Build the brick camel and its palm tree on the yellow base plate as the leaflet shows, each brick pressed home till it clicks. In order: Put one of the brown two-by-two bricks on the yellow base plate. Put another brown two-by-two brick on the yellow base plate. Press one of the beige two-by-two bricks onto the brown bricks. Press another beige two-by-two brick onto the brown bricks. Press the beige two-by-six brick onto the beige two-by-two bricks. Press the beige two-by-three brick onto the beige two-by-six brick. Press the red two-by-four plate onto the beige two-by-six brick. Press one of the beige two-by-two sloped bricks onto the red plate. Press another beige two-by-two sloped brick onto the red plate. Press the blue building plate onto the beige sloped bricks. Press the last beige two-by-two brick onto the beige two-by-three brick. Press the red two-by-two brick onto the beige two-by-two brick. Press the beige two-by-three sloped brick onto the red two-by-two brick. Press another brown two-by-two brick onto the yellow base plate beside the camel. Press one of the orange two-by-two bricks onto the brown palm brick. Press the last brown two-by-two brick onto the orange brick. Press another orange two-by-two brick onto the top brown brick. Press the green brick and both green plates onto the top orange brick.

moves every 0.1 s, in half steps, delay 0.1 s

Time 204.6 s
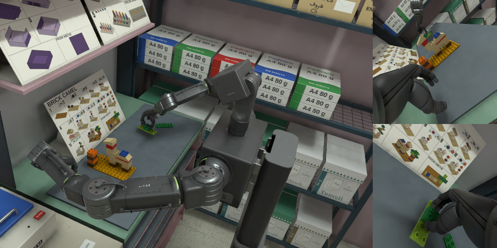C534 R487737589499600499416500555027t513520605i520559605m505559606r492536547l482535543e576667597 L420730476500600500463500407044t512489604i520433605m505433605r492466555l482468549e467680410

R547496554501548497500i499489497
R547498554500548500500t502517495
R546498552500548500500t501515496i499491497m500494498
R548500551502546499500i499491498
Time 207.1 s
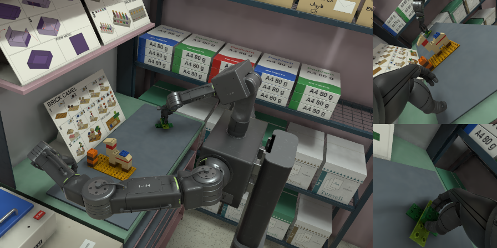C534 R507742613500600499473501596027t512520604i520558605m505559605r492536547l482535543e585671597 L420730476500600500463500407044t512489604i520433605m505433605r492466555l482468549e467680410

R502506499e489494501 Le498500505
R502506499
R502508499
R502510499
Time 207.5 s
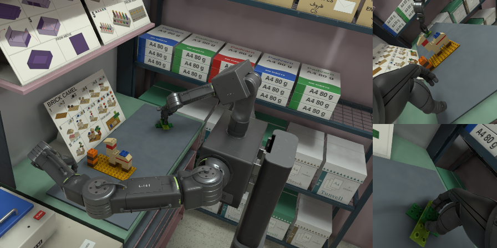C534 R507743613500600499473501596027t512520604i520558605m505559605r492536547l482535543e584670597 L420730476499600500463500407044t512489604i520433605m505433605r492466555l482468549e466680410

R501512497
R502516499
R502520499
R502518499t502522493m500492498
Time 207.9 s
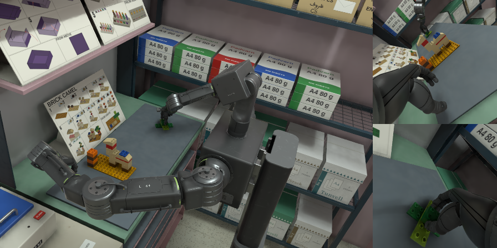C534 R507745613500600500473500596026t512520604i520558605m505559605r492536547l482535543e583670597 L420730476499600500463500407044t512489604i520433605m505433605r492466555l482468549e466680410

Ri498487496
R502514499t503523493m500491498
Rt503524492i498486496
Rt504526491i499485496m500489497
Rt504527491
R502508499
R502502499t504526491
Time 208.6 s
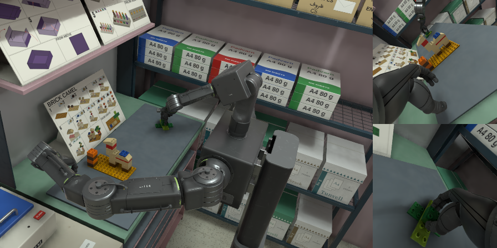C534 R507745613499600500474500596026t512520604i520558605m505559605r492536547l482535543e583671597 L420730476499600500463500407044t512489604i520433605m505433605r492466555l482468549e466680410

R502492499t503525492m500490497
R499478498499498498500t503523493i498486496m500491497
R485462490500490500500t503521494i498487497m500492498
R466450476500476500500t503518495i498489497m499493498
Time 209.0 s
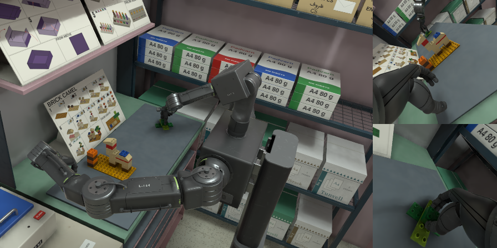C534 R506743613500600499473501596026t512520604i520558605m506559605r492536547l482535543e583670597 L420730476500600500463500407044t512489604i520433605m505433605r492466555l482468549e466680410

R447448463500464500500t503516496i499490498m499494499
R434450457500456500500t502514497i499491498m499495499
R430456454500454500500t502513497i499492498m500496499
R431460452500452500500t501512498
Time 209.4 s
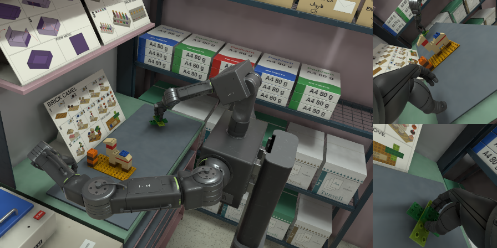C534 R497735608501600499454501589027t513519604i520559606m505559606r492536547l482535543e581668597 L420730476499600500463500407044t512489604i520433605m505433605r492466555l482468549e466680409

R432462449501452502500t501513497e461478497
R434464448499450503500t502515496i499491497m500495498
R435466447499450503500i499491498
R437466446500452500500t502517496i499490498m500494498
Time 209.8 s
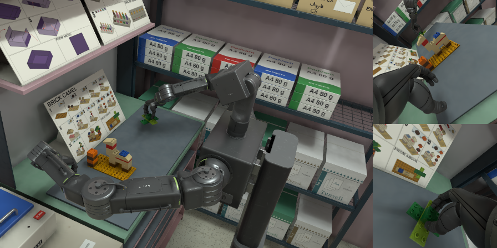C534 R485729599500600500431501572027t513519604i520558605m506559606r492536547l482535543e575665597 L420730476499600500463500407044t512489604i520433605m505433605r492466555l482468549e466680409

R437468446500452500500t502522493i498487496m499491497
R439470445500452500500t502523493i498486496
R441470444499452503500i498487496
R444470442499452503500t503522493
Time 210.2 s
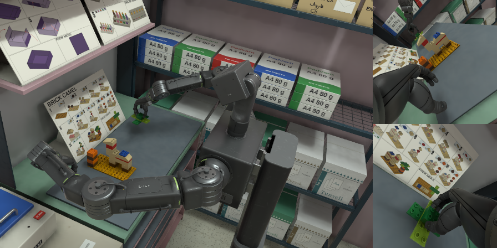C534 R475724590501600500413501549026t512520604i520558605m505559606r492536547l482535543e568663596 L420730476499600500463500407044t512489604i520433605m505433605r492466555l482468549e466680409

R445472439499452503500t503521494e451484486
R447472438498452501500t503520494i499488497m500492498e450482485
R448472437501450502500
R450474436501450502500t502519495i499489497m500493498
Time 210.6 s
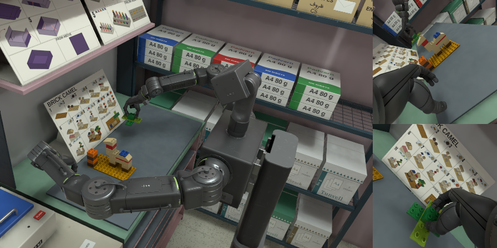C534 R465719580501600499403501523027t513520604i519558605m505559606r492536547l482535543e561660594 L420730476499600500463500407044t512489604i520433605m505433605r492466555l482468549e466680409

R450476436499452503500t502518495m500494498
R452476435498452501500t502516496i499490497
R454476434498452501500t501515496m500495498
R456476431500452500500
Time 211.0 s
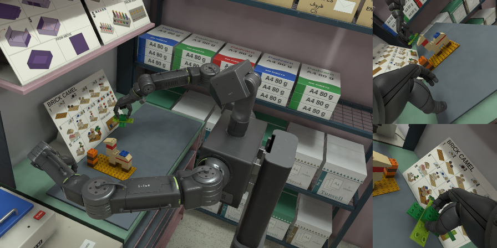C534 R455715568501600500400501490027t513520604i520558605m505559606r492536547l482535543e550659590 L420730476499600500463500407044t512489604i520433605m505433605r492466555l482468549e466680409

R458476430501452502500t501516496i499490498m500494498
R459478429501452502500t502520494i499488497m500492497e440506467
R461480428499452503500t503523493i499487496m500491497e441506465
R463480427498452501500t503522493
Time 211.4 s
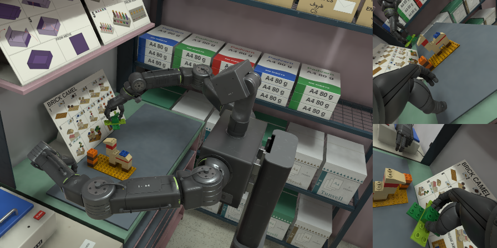C534 R448711556501600500407501463026t512520604i520558605m506559605r492536547l482535543e541660584 L420730476499600500463500407044t512489604i520433605m505433605r492466555l482468549e467680409

R465482426498452501500t503521494i498488497
R466482425500450500500
R466484425501450502500
R469486421499452503500
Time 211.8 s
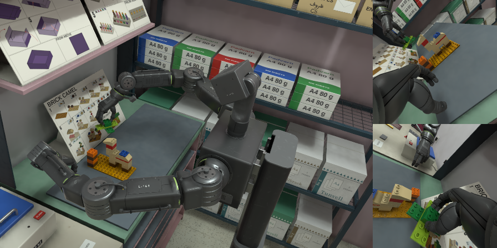C534 R442709545501600500420501441027t512520604i519558605m506559605r492536547l482535543e533662579 L420730476499600500463500407044t512489604i520433605m505433605r492466555l482468549e467680409

R471488420498452501500t502519495i499489497m499493498
R472490419498452501500
R474496418500452500500t502518495
R476504417501452502500e438512411
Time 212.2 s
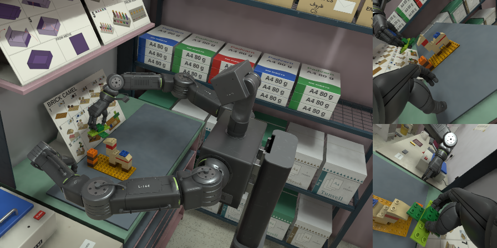C534 R436707531500600500440500420027t512520604i520558605m505559606r492536547l482535543e522665569 L420730476499600500463500407044t512489604i520433605m505433605r492466555l482468549e467680409

R480526429501458502500
R487558450501472502500
R496574472501484502500
R501572490
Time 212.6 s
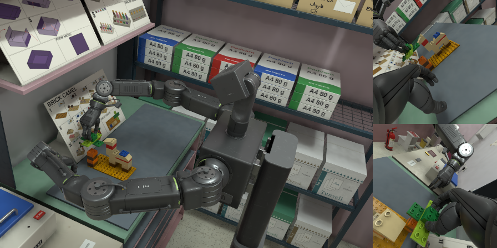C534 R433715520500600500460500408027t512520604i520558605m505559606r492536547l482535543e513670555 L420730476500600500463500407044t512489604i520433605m505433605r492466555l482468549e467680409

R503552498
R504528500
R504510500
hold
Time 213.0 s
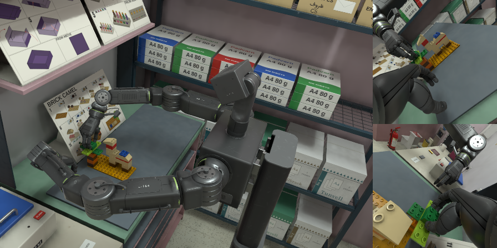C534 R433721519500600500461500408027t512520604i520558605m505559606r492536547l482535543e513674554 L420730476500600500463500407044t512489604i520433605m505433605r492466555l482468549e467680409

hold
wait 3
R506498503
hold
hold
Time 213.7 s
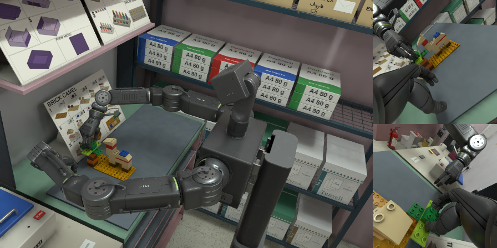C534 R433722520500600500461500408027t512520604i520558605m505559606r492536547l482535543e513674554 L420730476500600500463500407044t512489604i520433605m505433605r492466555l482468549e467680409

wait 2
R505500502
R505502502
R505504502
R505504502
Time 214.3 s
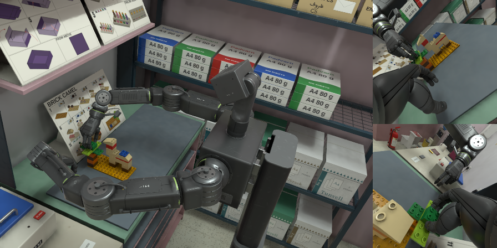C534 R433722520500600500461500408027t512520604i520558605m505559606r492536547l482535543e513674555 L420730476500600500463500407044t512489604i520433605m505433605r492466555l482468549e467680409

R505504502
R504506500
R504510500
R504514500
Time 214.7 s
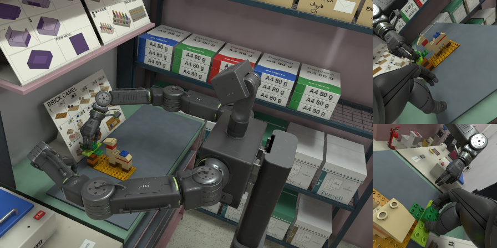C534 R433723520500600500461500408027t512520604i520558605m505559606r492536547l482535543e513675555 L420730476500600500463500407044t512489604i520433605m505433605r492466555l482468549e467680409

R504518500
R503522501t503520494i499488497m500492498
Rt503523493i499487496m500491497
Rt503525492i499486496m500491497
